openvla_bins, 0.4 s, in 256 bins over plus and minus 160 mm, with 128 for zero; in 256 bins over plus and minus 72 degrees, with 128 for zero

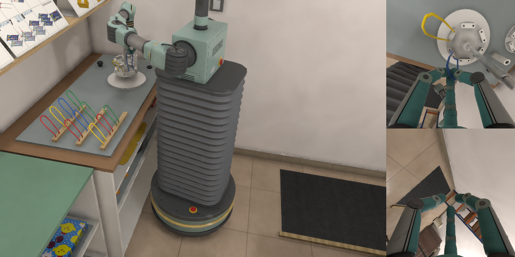R 252 -10 2218, 75 34 56, 56 -78 -28, 22, tips 0 -19 146, 16 10 147, -16 10 147. L -366 -449 1883, -6 80 60, -63 -49 60, 0, tips 0 7 146, 7 -4 146, -6 -4 146. Base. Camera 1781, 5 -80 -60

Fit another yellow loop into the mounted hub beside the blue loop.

128 128 128 128 128 128 40 128 128 128 128 128 128 128 128 128 127 133 131 128 128 128 0 128 128 128 128 128 128 128 128 128 128 128 128
